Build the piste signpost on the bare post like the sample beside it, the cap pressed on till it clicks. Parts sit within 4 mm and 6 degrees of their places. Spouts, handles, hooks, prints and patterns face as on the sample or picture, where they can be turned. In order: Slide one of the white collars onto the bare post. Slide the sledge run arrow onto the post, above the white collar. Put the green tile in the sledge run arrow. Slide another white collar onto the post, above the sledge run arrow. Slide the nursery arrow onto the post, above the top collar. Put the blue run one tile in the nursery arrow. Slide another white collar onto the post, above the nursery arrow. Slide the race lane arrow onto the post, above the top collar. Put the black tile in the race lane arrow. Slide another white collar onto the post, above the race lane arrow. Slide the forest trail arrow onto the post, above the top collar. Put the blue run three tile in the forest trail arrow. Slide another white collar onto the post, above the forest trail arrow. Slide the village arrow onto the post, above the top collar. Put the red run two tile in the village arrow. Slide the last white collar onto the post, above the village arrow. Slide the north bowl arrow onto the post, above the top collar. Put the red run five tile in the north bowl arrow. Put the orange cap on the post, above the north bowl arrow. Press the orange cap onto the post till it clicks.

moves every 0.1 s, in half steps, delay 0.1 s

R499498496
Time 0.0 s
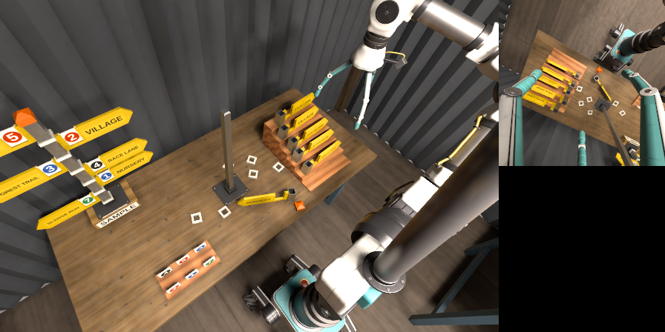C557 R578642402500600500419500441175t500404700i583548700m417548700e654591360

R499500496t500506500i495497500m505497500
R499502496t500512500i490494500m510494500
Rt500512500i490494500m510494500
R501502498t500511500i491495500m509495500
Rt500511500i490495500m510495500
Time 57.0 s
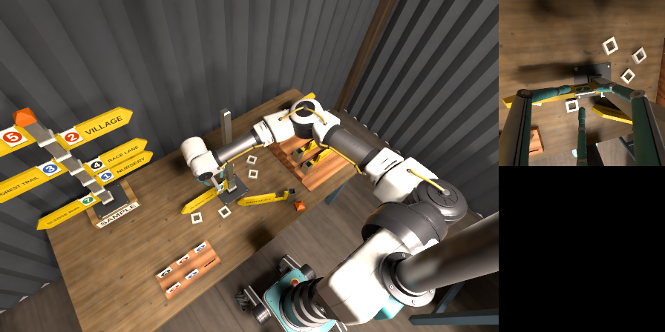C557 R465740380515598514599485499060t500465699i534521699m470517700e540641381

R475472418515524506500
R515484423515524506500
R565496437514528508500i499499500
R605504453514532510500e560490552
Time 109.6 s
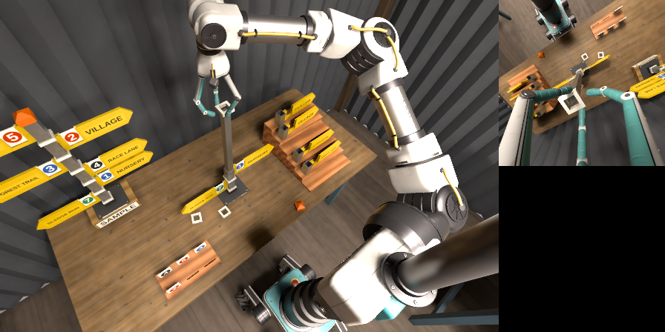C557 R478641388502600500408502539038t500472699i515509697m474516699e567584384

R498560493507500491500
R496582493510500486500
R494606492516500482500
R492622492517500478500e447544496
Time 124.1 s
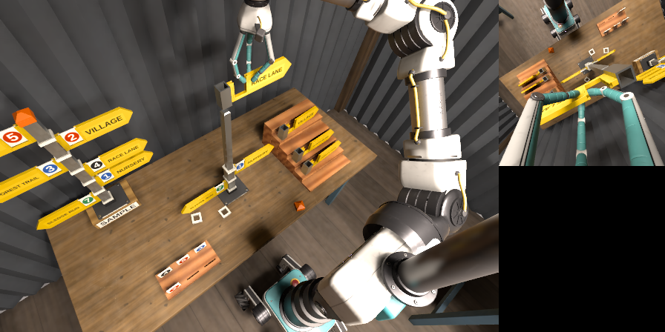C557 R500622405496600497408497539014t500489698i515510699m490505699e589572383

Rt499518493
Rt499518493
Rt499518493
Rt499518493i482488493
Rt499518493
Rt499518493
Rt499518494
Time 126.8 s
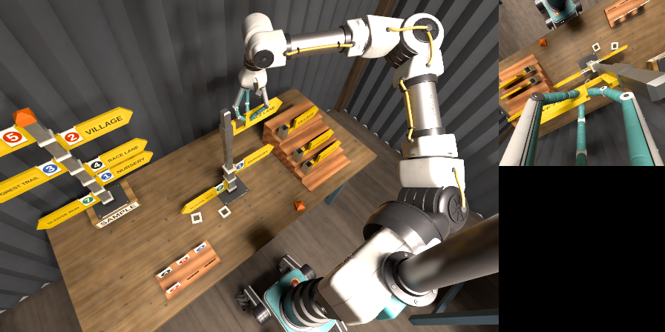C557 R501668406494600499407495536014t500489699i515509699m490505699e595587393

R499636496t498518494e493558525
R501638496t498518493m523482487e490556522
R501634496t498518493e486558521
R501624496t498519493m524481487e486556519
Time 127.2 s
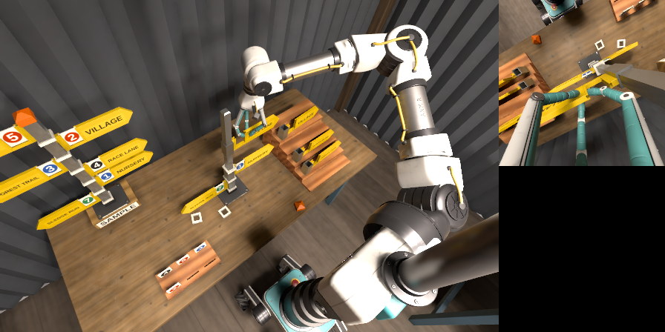C557 R501690406494600499407495536014t500489699i515509699m490505699e593596397

R501612496t498518493e485554517
R499588496t498518493
R499568496t498518493m523482487
R499546498t498518493
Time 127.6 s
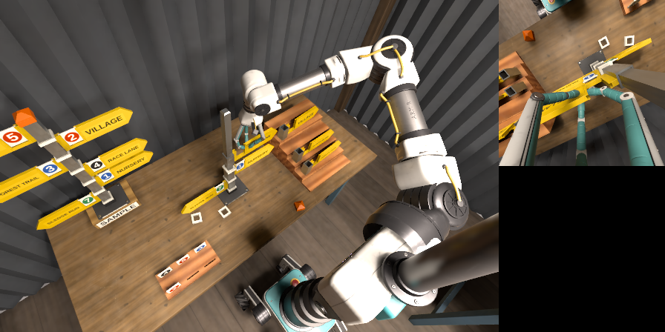C557 R501706406494600499407495536014t500489699i515509699m490504699e591603399

R501532496t498518493i484490494m524481487
R501518498t498518493
Rt498518493m523481487
Rt498518493
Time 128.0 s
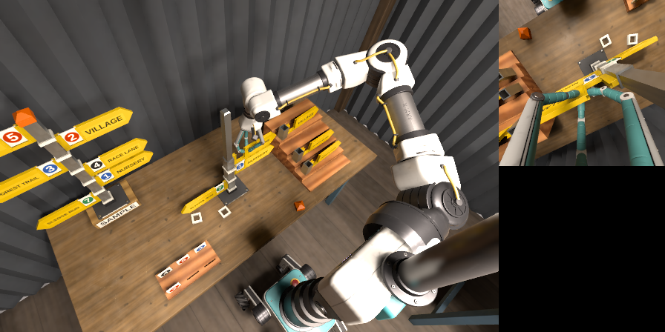C557 R501711406494600499407495536014t500489699i515509699m490504699e591605400

Rt498518493
Rt498518493
Rt498518493
Rt498518493
Rt498518493
Rt498518493
R499498498t498518493
Rt498518493
Rt498518493
Rt498518493i485490494
Rt498518493
Rt498518493
Rt498518493
Rt499509497i492495498m512490495
Rt500501500i500500501m500500501
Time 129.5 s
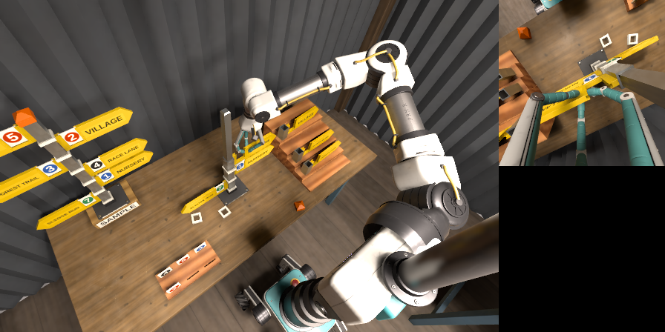C557 R501711406494600499407495536017t500487699i516510699m488505700e591606400

Rt500499500i501500500m499500500
Rt500499500i501501500m499501500
Rt500498499i502501499m499500499
Rt500498499m498501499
Rt500491500i506503500m491506499
Rm492505500
Rt500494501i503501501
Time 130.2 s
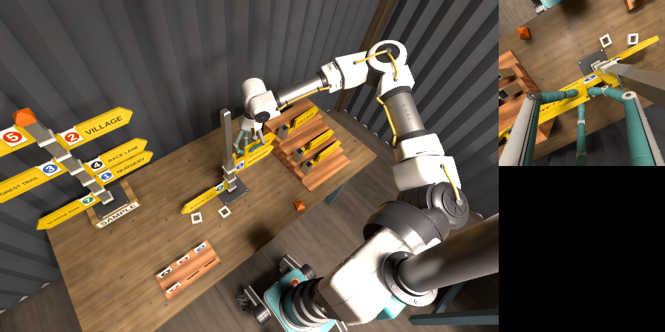C557 R501711406494600499407495536029t500480699i520512699m483509699e591606400

Ri499499501
Rm500501500
Ri498499500
R501488498
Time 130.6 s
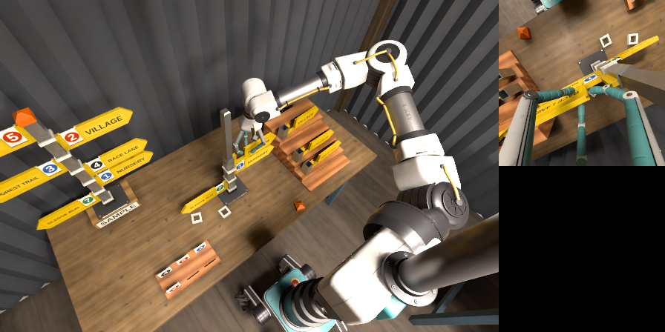C557 R501711406494600499407495536034t500477699i521512700m480511699e591606400

R501474498
R501456496
R505446491e514472494
R511446474500498500500
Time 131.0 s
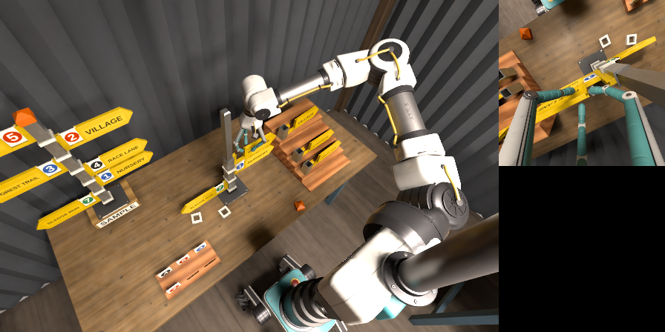C557 R501706405494600499407495536034t500477699i520512700m480512699e592603399

R521458448499496502500
R521480412498492501500t500505500i495497500m504498500
R510502384499488504500
R490520366497486503500t500505500m504498500e482496497
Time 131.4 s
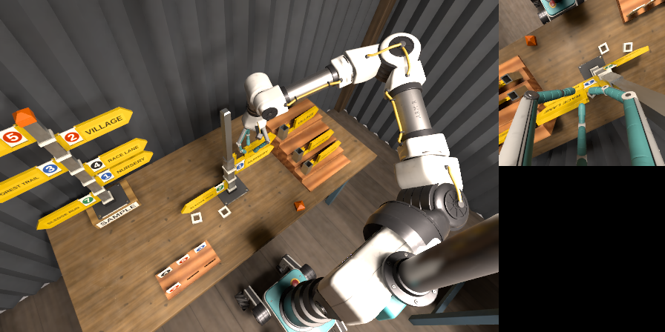C557 R503702395493600499406494532026t500481699i517510700m483510699e595600398

R469534360499484504500t500502499i497498499m503498499e454500495
R450542361497484503500t500507498i491495497m508495497e429510495
R438546366496482505500t500500501i499500500m501499500e415520493
R428546372496482505500t500498501i502501501e402524487
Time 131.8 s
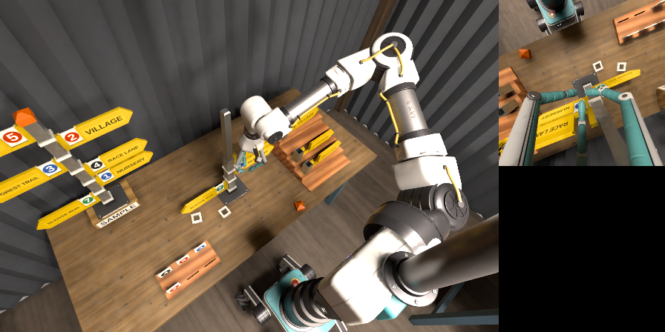C557 R497708374491600497403492524013t500486698i510506698m489507697e585600397

R423546376498484506500
R416546379498484506500t500499500
R412546384498484506500
R408546385496484507500e387544464
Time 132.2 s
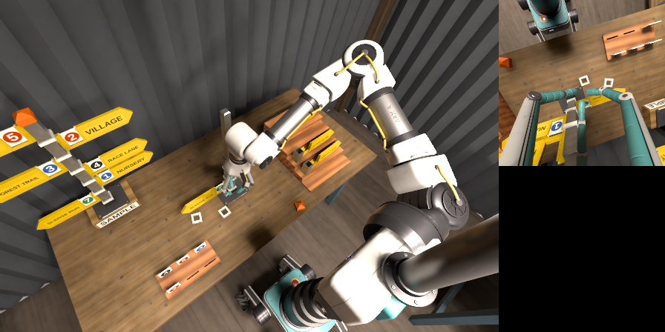C557 R485715355489599495402490516021t500483699i515508699m486508699e568605394

R405546388496484507500e391544459
R402544389498484508500
R400544391498484508500
R399542395498486508500
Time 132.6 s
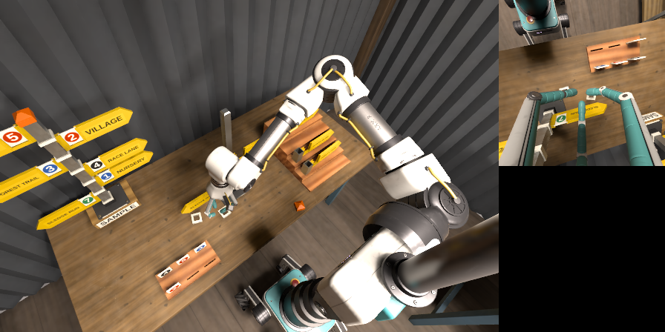C557 R469723338487599493401487507021t500483699i515508699m486508699e550612386

R396540396498486508500e402554435
R396540396496486507500e404552427
R394540397496486507500e406552420
R392540397496486507500
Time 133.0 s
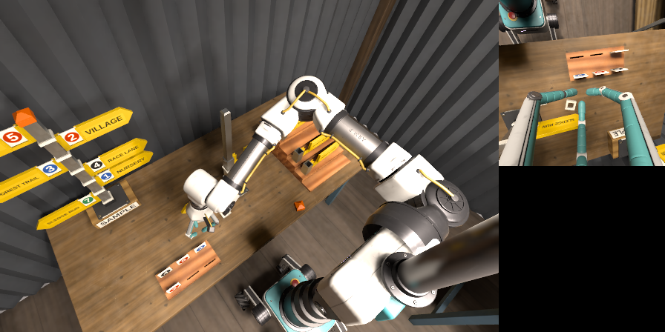C557 R453729322484598490401484500021t500483699i515508699m486508699e535620375

R391540399498486508500
R393540399498488508500
R395542402498488508500e431590404
R405546409498490508500e448604411
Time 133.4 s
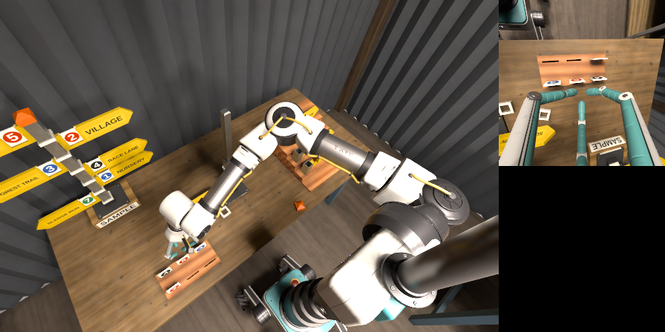C557 R436736307482598487402481493021t500483699i515508699m486508699e522630361

R420550423498492508500e464610421
R443548443e477594435
R467544464499498504500e490572456
R485532481e497548474
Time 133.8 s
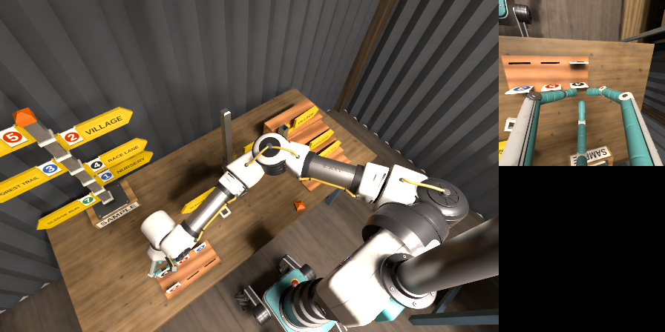C557 R425744297480597485403479490021t500483699i515508699m486508699e517646349

R494518492
R499506498499500502500
hold
hold
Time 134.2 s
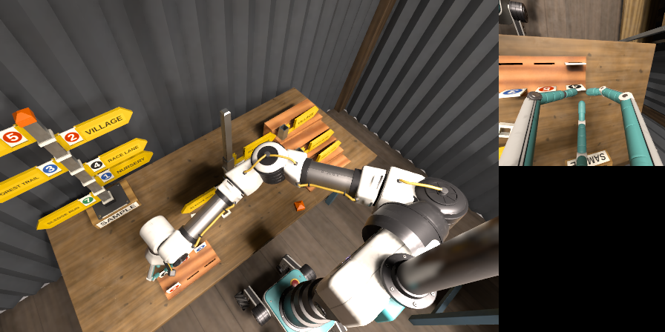C557 R424746296479597485403478490021t500483699i515508699m486508699e517649348

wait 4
R502498501
hold
R504498501
hold
R502498501
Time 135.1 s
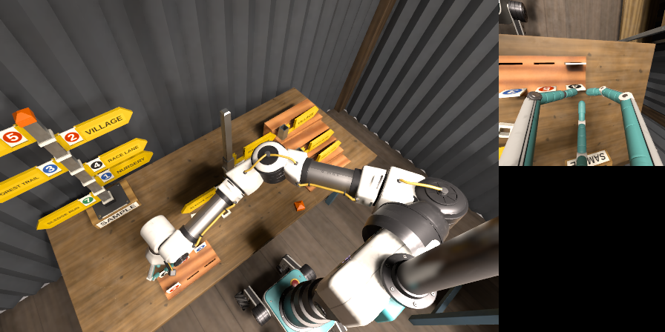C557 R424746296479597485403478490021t500483699i515508699m486508699e517649348

hold
hold
hold
R500514500
R500530500
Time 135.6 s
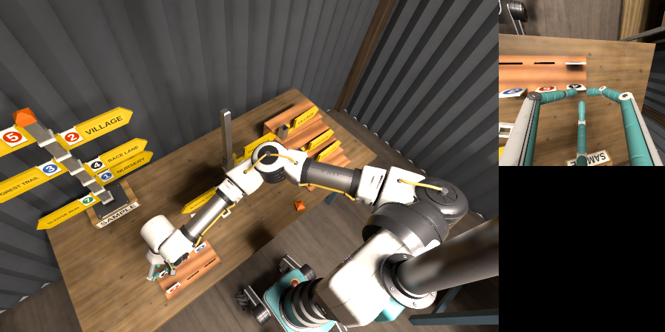C557 R424746296479597485403478490021t500483699i515508699m486508699e517649348

R500548500e504546485
R500558500e511560484
R502562501
R502558499499500502500t500503500i498499500m501499500
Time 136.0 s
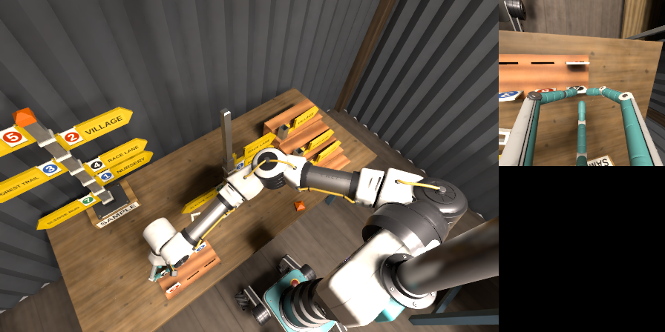C557 R424755296480597485403478490021t500483699i515508699m486508699e518657346

R502548499t500505500i496498500m503498500
R502538499t500505500i496498500
R502524499t500505500i496498500m503498500
Rt500505500i496498500m503498500e503516490
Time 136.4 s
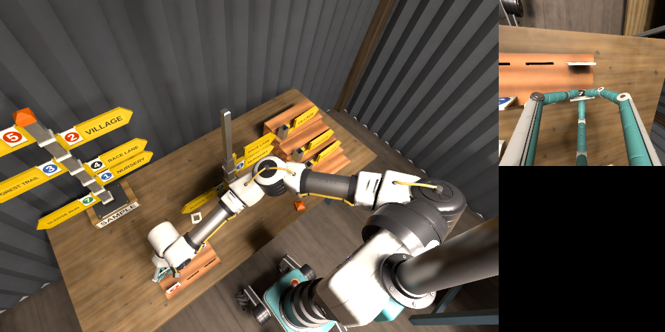C557 R424762296479596484403477490012t500488699i511506699m489506699e519662344

Rt500505500i496498500m503498500
Rt500505500i496498500m503498500
Rt500505500i496498500m500501500
Rt500499500i496497500
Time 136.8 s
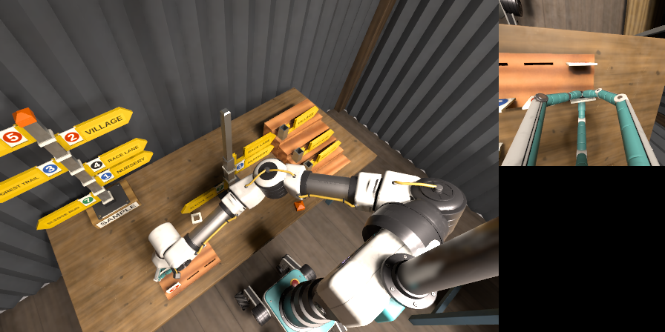C557 R424762296479596484403477490004t500494700i507504700m490506700e519663343

Rt500502499i499499499m501499499
Rt500506498i494496497m508495498
Rt500512496i488494494m514492495
Rt500513495i485491493m516491494
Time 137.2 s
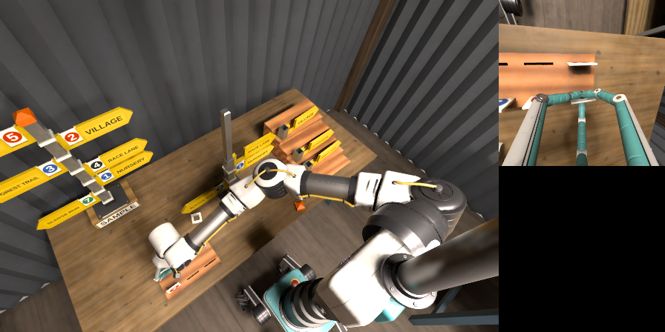C557 R424762296479596484403477490001t500495699i505503699m491505699e519663343

Rm515491493
Rt500512495m515490493
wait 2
R500482500
R500464500
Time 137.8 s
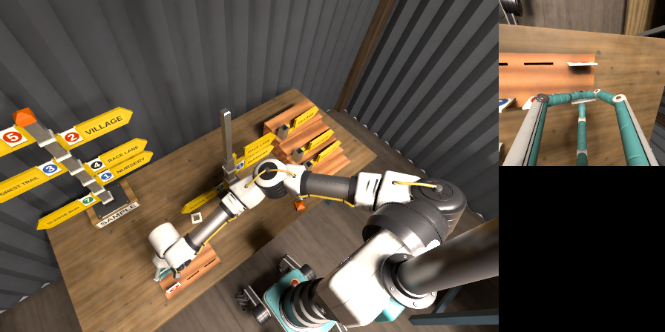C557 R424762296479596484403477490000t500496699i505503699m492505699e519663343

R501440502
R504422509
R513404529
R527392551e525438582
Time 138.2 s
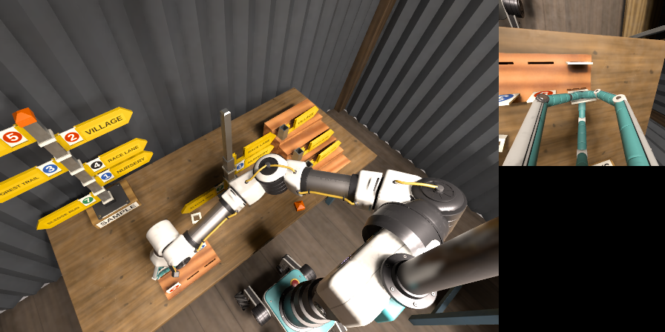C557 R424754297479596484403477490000t500496699i505503699m492505699e519658348

R546392571498500501500e542436603
R563398586e561436617
R578408593498500501500e575444619
R588416593498500501500e586450616
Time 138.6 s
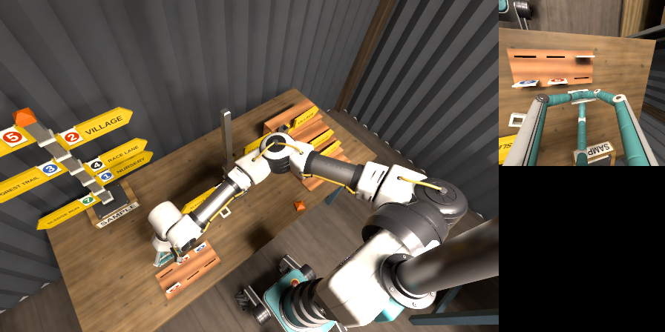C557 R430738308478596484403476490000t500496699i505503699m492505699e527648365

R596424594e599454613
R603430593498498501500e607458607
R604436594498498501500e612462598
R606440594e618464589
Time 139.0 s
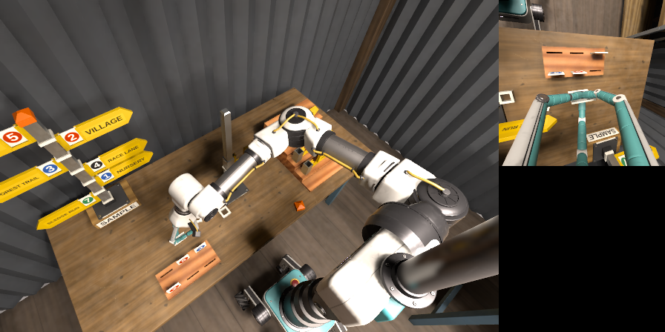C557 R445726323476596483404474490000t500496699i505503699m492505699e543641383

R607442592498500501500e621466580
R609444593e629466574
R609448593498500501500e635466567
R608448595498500501500
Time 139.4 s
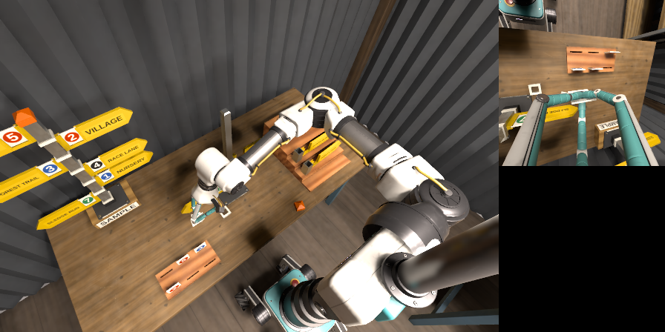C557 R462717338475595482404473490000t500496699i505503699m492505699e563635395

R606448594498500501500
R606448596498500501500
R603450598498500501500
R600448601498500501500e638472520
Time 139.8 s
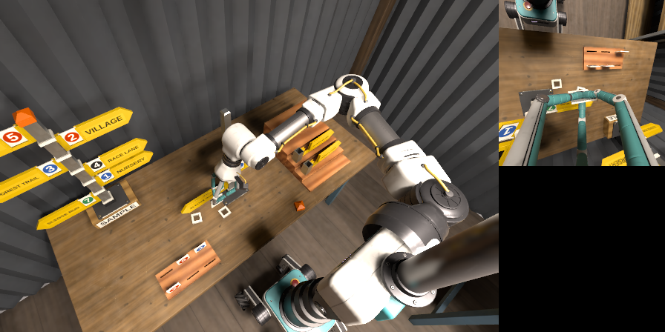C557 R478709353473594480405471491000t500496699i505503699m492505699e585631402

R595448604498498501500e638472512
R590446608497498503500e632474504
R580444614e619480498
R570444619497500503500e597482494
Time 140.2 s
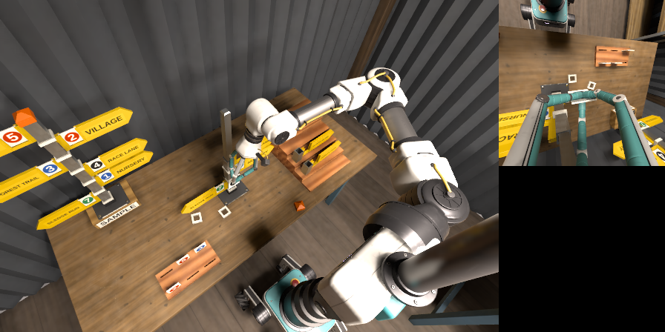C557 R493701370472593478405469491000t500496699i505503699m492505699e606627403

R548444624e573480493
R525444625497500503500
R494454610
R472470592
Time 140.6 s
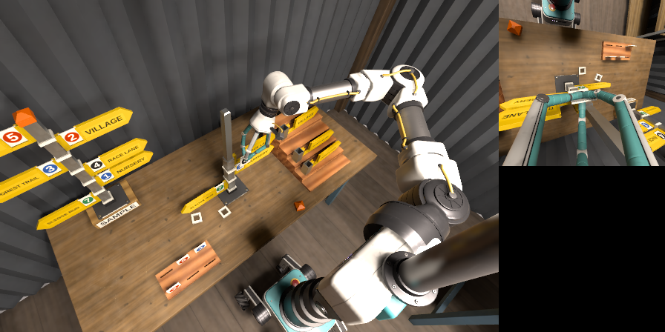C557 R501693389470592477406467492000t500496699i505503699m492505699e614625402

R464490563499500502500
R469502537
R483508516
hold
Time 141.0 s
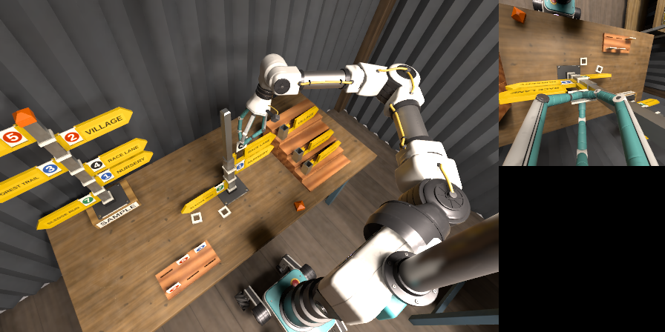C557 R496691400469592476406466492000t500496699i505503699m492505699e609625403

hold
R499498498
hold
hold
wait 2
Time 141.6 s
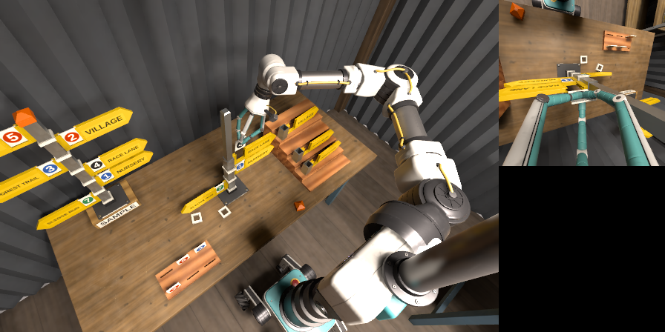C557 R495692400469592476406466492000t500496699i505503699m492505699e609625403

hold
R497498495
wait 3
R499496496
hold
hold
R501500496
R502506499501502502500
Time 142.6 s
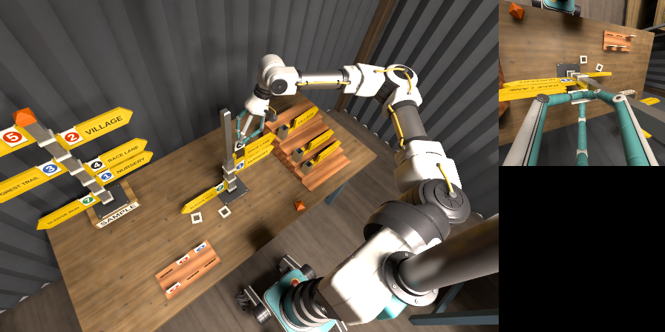C557 R495692400469592476406466492000t500496699i505503699m492505699e609625403

R504510499500504506500
R507512498500506508500
R507512498
R505514497501504504500
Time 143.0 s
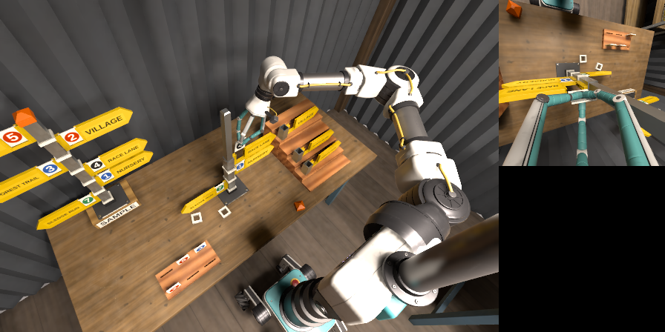C557 R496693400466591477407463494000t500496699i505503699m492505699e612627403

R501514496
R501514496
R502508501
R504504501502500499500
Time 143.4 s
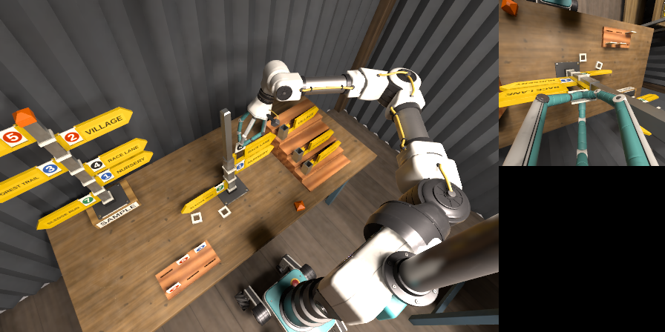C557 R496696400464591478408462495000t500496699i505503699m492505699e613628403

R499504498506500493500
R494504492510500486500e472484503
R489506489513500483500
R489508489513500485500
